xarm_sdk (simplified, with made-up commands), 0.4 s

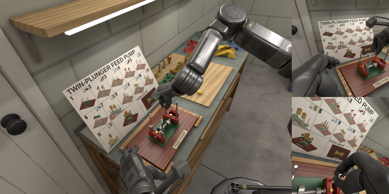R 528 -137 117, 0 -6 -100, 68 -73 4, 4, tips 15 36 124, 24 54 126, 6 57 125, -10 43 56, -22 42 51. L 519 139 152, -13 -60 -79, -89 43 -18, 96, tips 15 12 123, 21 -106 124, 4 -106 125, -13 -107 122, -28 -104 102. Base. Camera 426 362 610, 26 -71 -65, -96 -28 -8
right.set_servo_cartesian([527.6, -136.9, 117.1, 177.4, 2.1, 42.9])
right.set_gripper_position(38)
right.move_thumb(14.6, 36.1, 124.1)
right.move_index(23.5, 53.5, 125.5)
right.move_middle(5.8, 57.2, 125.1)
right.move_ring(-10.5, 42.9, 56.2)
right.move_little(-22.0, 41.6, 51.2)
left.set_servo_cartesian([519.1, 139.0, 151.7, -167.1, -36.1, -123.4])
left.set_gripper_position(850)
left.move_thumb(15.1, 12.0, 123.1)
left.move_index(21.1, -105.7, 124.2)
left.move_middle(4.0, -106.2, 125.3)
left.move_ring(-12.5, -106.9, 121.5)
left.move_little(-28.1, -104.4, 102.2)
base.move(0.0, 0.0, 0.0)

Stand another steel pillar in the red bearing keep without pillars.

right.set_servo_cartesian([527.2, -137.2, 90.1, 177.4, 2.0, 42.9])
right.set_gripper_position(0)
right.move_thumb(15.2, 44.8, 121.4)
right.move_index(22.6, 50.1, 124.3)
right.move_middle(6.3, 51.8, 122.8)
right.move_ring(-10.7, 43.1, 56.0)
right.move_little(-21.5, 41.2, 51.5)
left.set_servo_cartesian([519.3, 139.0, 151.9, -167.1, -36.1, -123.5])
base.move(-0.1, -0.2, 0.0)
